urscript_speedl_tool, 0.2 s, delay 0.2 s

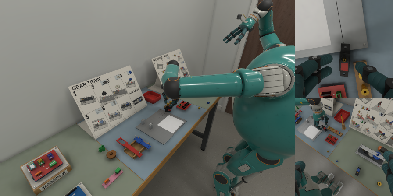R 525 182 996, -63 78 -4, 6 9 99, 126, tips 0 -75 146, 12 74 147, -12 74 147. L 131 522 818, -7 98 -18, -59 11 80, 38, tips 0 28 146, 12 -27 147, -12 -27 147. Base. Camera 589, -1 51 86, 100 2 0

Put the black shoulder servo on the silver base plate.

speedl(in_tool([0.000, 0.000, 0.000, 0.00, 0.00, 0.00]), a=5) # right
rq_move(0) # right
set_thumb([0.000, 0.000, 0.000]) # right
set_index([0.000, 0.000, 0.000]) # right
set_middle([0.000, 0.000, 0.000]) # right
speedl(in_tool([-0.008, 0.007, 0.048, 0.00, 0.00, 0.00]), a=5) # left
rq_move(178) # left
set_thumb([0.000, 0.000, 0.000]) # left
set_index([0.000, 0.000, 0.000]) # left
set_middle([0.000, 0.000, 0.000]) # left
set_base([0.000, 0.000, 0.00])
